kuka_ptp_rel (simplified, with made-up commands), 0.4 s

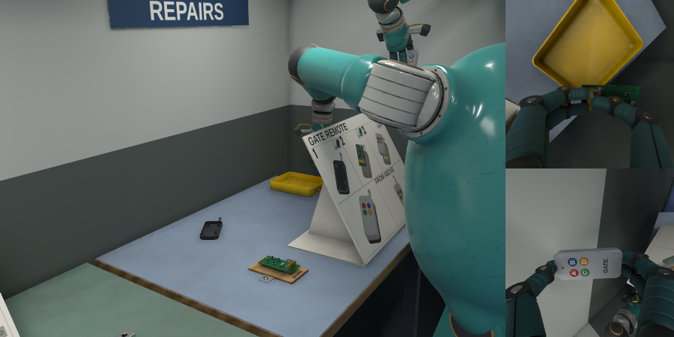R joints 160 36 -115 105 -62 98 130, 389 -117 387, 32 -65 -69, -44 54 -72, 89, tips 0 -55 146, 12 51 146, -12 51 146. L joints 109 23 -109 56 -66 63 27, 596 26 70, 11 0 -99, 92 -37 11, 3, tips 0 11 129, 12 -9 130, -12 -9 130. Torso joints 473. Base. Camera -603 813 486, 87 -41 -28, -43 -90 -3

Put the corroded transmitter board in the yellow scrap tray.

R: GRIP(74.3)
L: PTP_REL {A1 0.39, A2 0.86, A3 -1.04, A4 0.62, A5 0.13, A6 -0.67, A7 7.44}
L: GRIP(0.0)
